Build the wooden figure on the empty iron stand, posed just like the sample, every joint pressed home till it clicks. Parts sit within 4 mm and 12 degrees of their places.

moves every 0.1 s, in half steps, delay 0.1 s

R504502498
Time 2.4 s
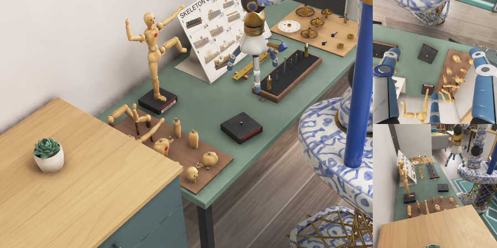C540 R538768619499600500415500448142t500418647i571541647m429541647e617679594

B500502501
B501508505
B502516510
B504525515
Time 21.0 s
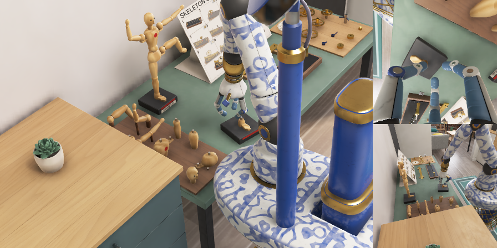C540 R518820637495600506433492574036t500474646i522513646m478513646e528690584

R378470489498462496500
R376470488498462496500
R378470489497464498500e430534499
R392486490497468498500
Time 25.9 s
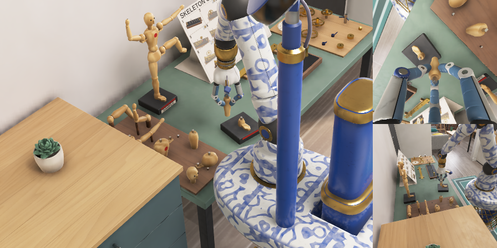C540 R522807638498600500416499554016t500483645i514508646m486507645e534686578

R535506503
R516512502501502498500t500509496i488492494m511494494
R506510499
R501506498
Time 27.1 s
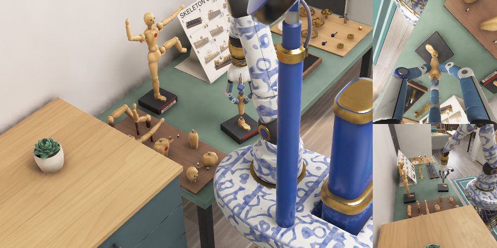C540 R529808639499600500417499556017t500483646i515508646m486508645e534686579

R501520498
R501520498502498501500
R504518498
R504514498
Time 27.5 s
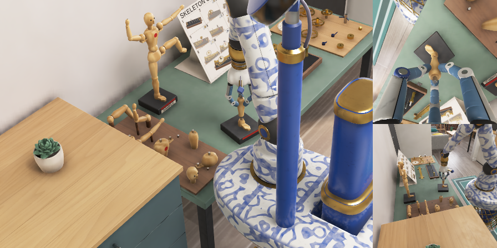C540 R529812639499600501417499555017t500483646i515508646m486508645e533688582

R503512500
R501510498
hold
hold
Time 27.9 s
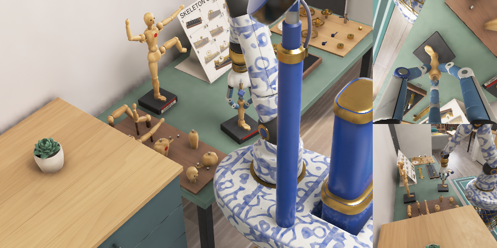C540 R529814639499600501417499555017t500483646i515508646m486508645e533688583

hold
R504510498t500515492i481488488m517490490
R504518498t500518490i478486485m520488487
R503520500i477486484m521488486e470524528
R503518500
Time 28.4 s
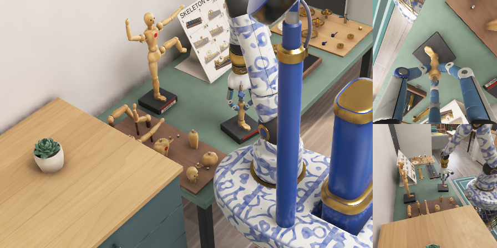C540 R529816639499600501417499555016t500484645i514508646m486507645e532689585

R501518498t500520489i475485482m524487484
R501514498t500522487i471484478m528485479
R501504498t500525485i469482475m530483476
R503496500
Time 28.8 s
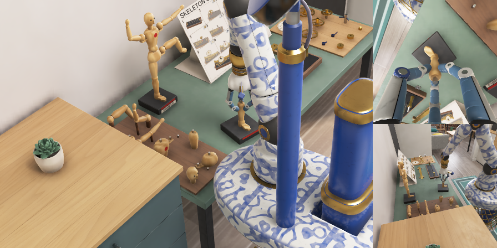C540 R529817639499600501417498555015t500484645i514508645m487507645e532690585

R504494498
Rt500522487i471484478m528485479
Rt500523486i470483477m529484478
Rt500524485i469482475m530483476
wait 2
R503496500t500513494i483490490m517491490
R501498498t500499500i499500500m501500500
Ri501500500m499500500
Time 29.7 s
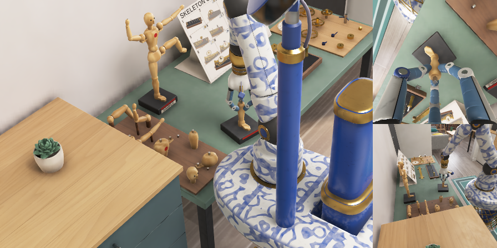C540 R529816639499600501417499555016t500484645i514508646m487507645e532689584

Rt500499500i501501500m499501500
Rt500499499i501501499m499501499
Rt500498499i502501499m498501499
Rt500498499m498501499
Rt500498500
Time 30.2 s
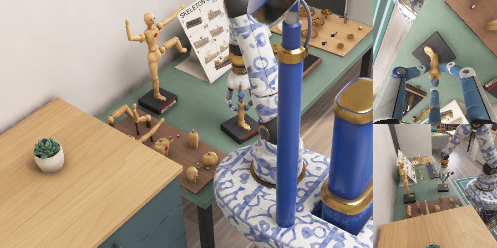C540 R529816639499600501417499555021t500481645i516509646m484509645e532689584

R503500500t500496501i504503501m496503501
R503486500t500492502i508505501m492505502
R501466498t500492502m492505502
R495436494500494500500t500494501
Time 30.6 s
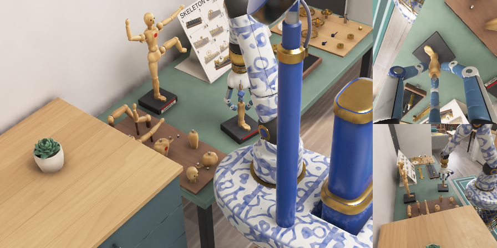C540 R528814639499600501417498555034t500475646i522513646m479512646e532689583

R480422486500486500500
R446452472500464500500
R412500457498444499500m499501500
R394530449500434497500
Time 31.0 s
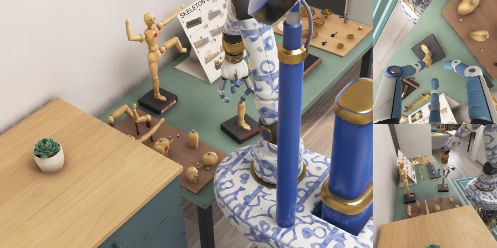C540 R521802635498600501408498540043t500470647i525515646m475514647e536684573

R393540446500434500500
R396540446499434502500
R400540451499436502500
R415536457502446501500
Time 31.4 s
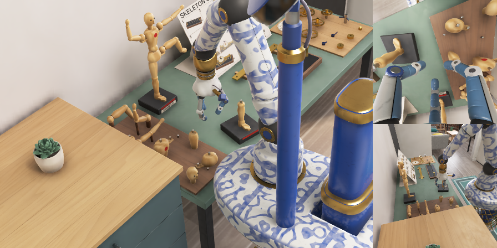C540 R495811623500600500401500487043t500470647i525515646m474515647e526687573

R437532465500458503500
R465526480499476502500
R489522495
R503514500
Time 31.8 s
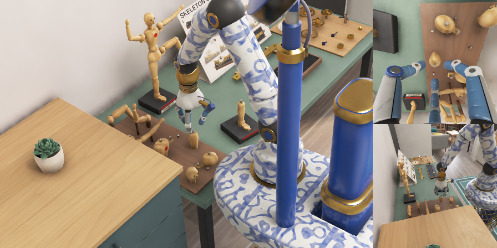C540 R486817619500600500405500468043t500470647i525515646m474515647e521689575

hold
hold
hold
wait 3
R501510498502500501500
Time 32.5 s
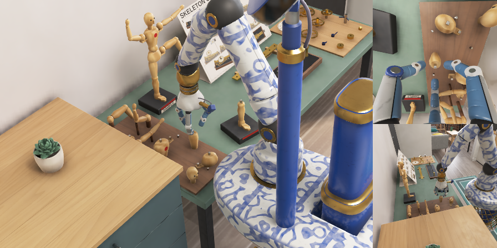C540 R486818619500600500405499468043t500470647i525515646m474515647e520690576

R500522497502498501500
R500536497
R501542498
R503538500
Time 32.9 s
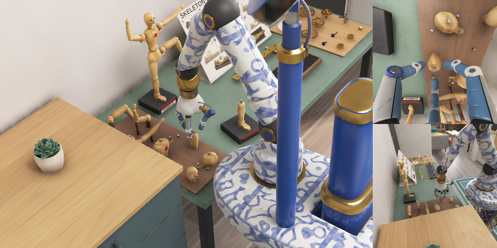C540 R486823619499600500406499467043t500470647i525515646m474515647e518691578

R504528498
hold
R504506498
R501502498
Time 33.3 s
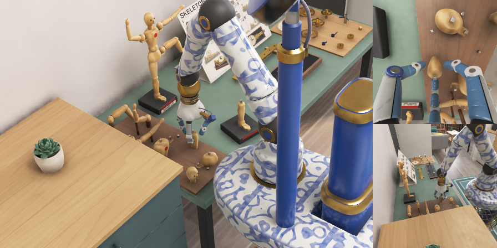C540 R486828619499600500406499467043t500470647i525515646m474515647e515694581

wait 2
R503500500
Rt500505500i496498500m505497500
Rt500511500i491495500m510494500
Rt500503499i497498499m504498499
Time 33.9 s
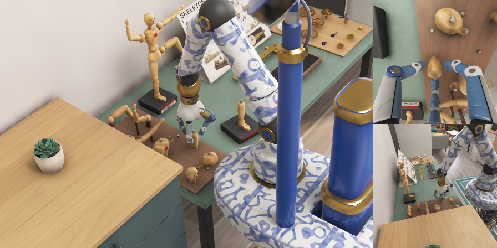C540 R486828619499600500406499467039t500473647i524514646m476514647e515695581

Rt500508497i490494496m510494496
Rt500513494i483490491m516490491
Rt500516494i480489490m520489490
R504496498t500515494
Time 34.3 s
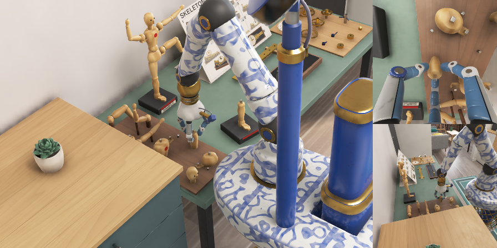C540 R486828619499600500406499467026t500479645i518511645m482510645e515695581

R501484498e484508498
R503468500
R507450500
R529436511500504500500
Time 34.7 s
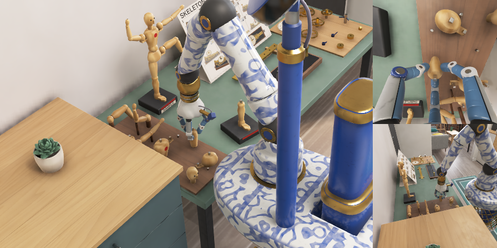C540 R486823619499600501406499467026t500479645i518511645m482510645e518691577

R560430526500510500500
R584430537500514500500
R595432543498516499500
R598434545498516499500
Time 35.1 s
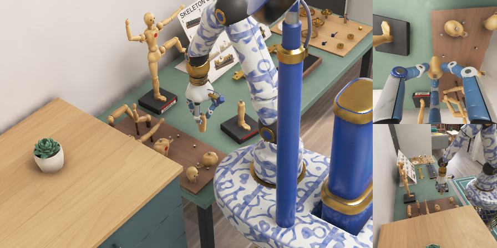C540 R497810624498600501404499473026t500479645i518511645m482510645e528686573

R600436546498516499500
R596436544500516500500
R595438543500514500500
R581452535500512497500
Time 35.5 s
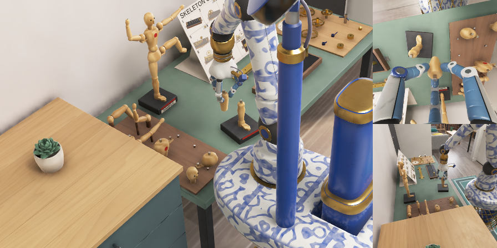C540 R516796633498600500401498484026t500479645i518511645m482510645e539682569

R556476525500508497500
R530496514500504497500
R514508505
R506510499
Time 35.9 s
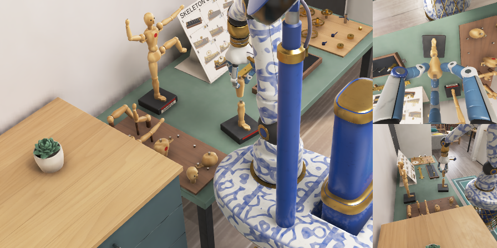C540 R528790639499600500400499490026t500479645i518511645m482510645e543682569

hold
hold
hold
hold
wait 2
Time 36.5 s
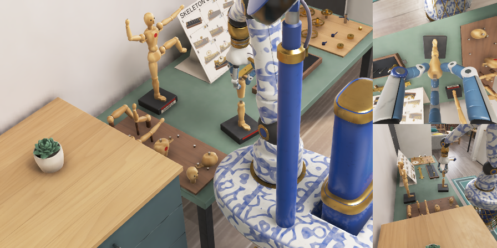C540 R529791639499600500400499490026t500479645i518511645m482510645e542682569

hold
R502506497502502501500
R502510497504502501500
R503514495504500501500
R503516495504500501500
R502516497
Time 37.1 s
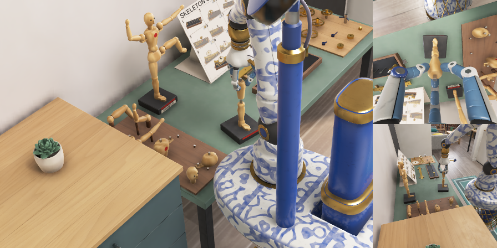C540 R529793639499600502400499491026t500479645i518511645m482510645e542682569

R501514498
R503512500
R504510498
hold
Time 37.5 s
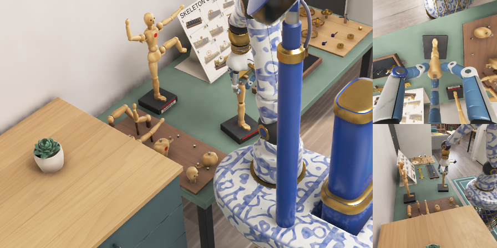C540 R529795639499600503400499491026t500479645i518511645m482510645e542682570

hold
hold
R501508498t500522489i474484483m526485483
R503516500t500525486i469481479m531483478
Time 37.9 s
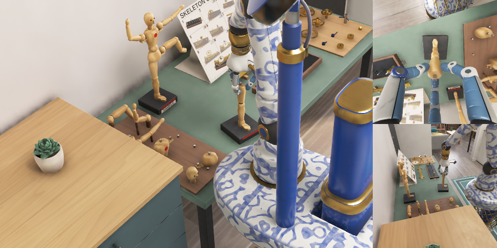C540 R529797639499600503400499491025t500479645i518511645m483510645e541682571

R503520500t500526485i469481478m531482477
R503520500
hold
Ri469482478
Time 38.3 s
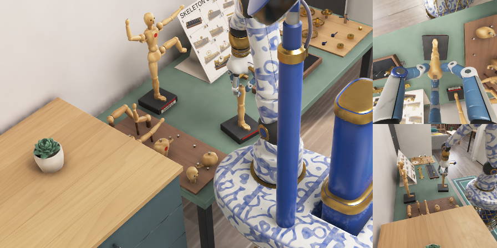C540 R529798639499600503400499491024t500480645i518511645m483510645e541683572

R502506497
R502496497
R503496500
R503496500
hold
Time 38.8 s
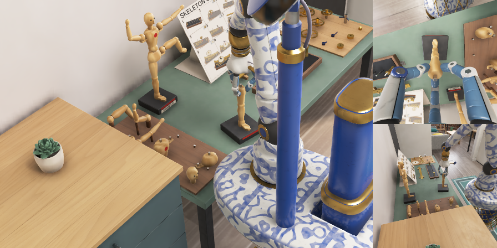C540 R529798639499600503400499491025t500480645i518511645m483510645e541683572

hold
R504498498t500513494i483490491m517490491
R501500498t500500499i499500500m501500500
Rt500499500i501500500m499500500
Rt500499500i501501500m499501500
Rt500499500i501501500m499501500
R504502498t500498500i501501500m498501500
Ri501501499m498501499
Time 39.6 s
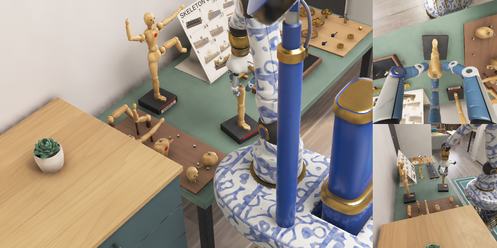C540 R529798639499600503400499491032t500476646i521512646m480512646e541682571

Rm499501499
R503498500t500498500i502501500m497502500
R503486500t500491500i508504501m492505501
R502468497t500488501i510506502m489506502
R500440493500498500500i509505501m491505501
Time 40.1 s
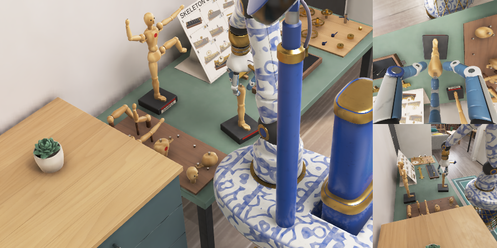C540 R529794639499600503400499491046t500468646i527515646m473516646e542682569

R492424484500492500500
R471454458500476500500
R448502429498460499500t500499500
R437536413497452498500
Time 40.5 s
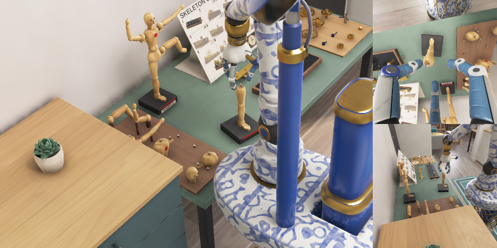C540 R524785633499600503402499480057t500464647i532518646m468519647e546680561

R437546413498452499500
R438550414497452500500
R438552414497452500500
R440558416497454500500
